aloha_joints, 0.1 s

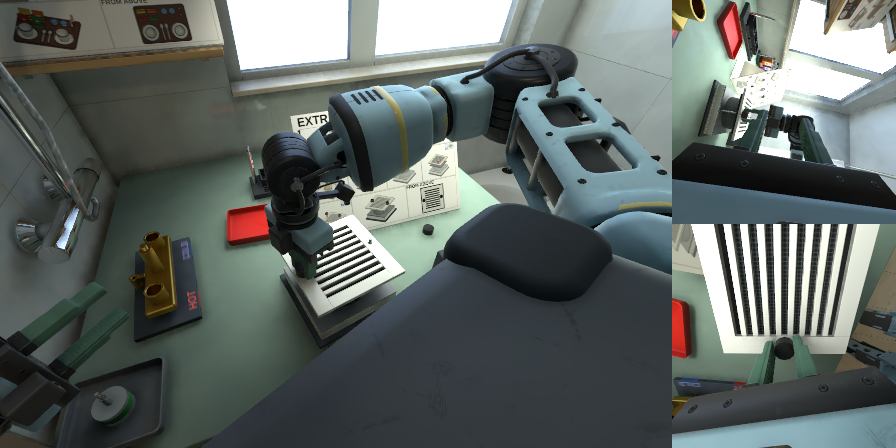R joints 112 49 -110 117 -89 77 -28, 397 -225 128, 0 -1 -100, -100 -9 0, 26. L joints 63 54 -73 124 -101 -1 -104, 423 40 230, 40 -92 0, 0 1 100, 45. Torso joints 506. Base. Head -39 43. Camera 92 -54 556, 57 -46 -69, -63 -78 0
[1.102, 0.939, -1.283, 2.159, -1.764, -0.009, -1.819, 0.41, 1.957, 0.851, -1.925, 2.049, -1.548, 1.346, -0.485, 0.23, 0.506, 0.000, 0.000, 0.000, -0.678, 0.757]

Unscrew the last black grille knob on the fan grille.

[1.131, 0.949, -1.319, 2.159, -1.765, -0.031, -1.808, 0.41, 1.953, 0.842, -1.924, 2.046, -1.537, 1.330, -0.962, 0.00, 0.507, 0.000, 0.000, 0.000, -0.677, 0.756]
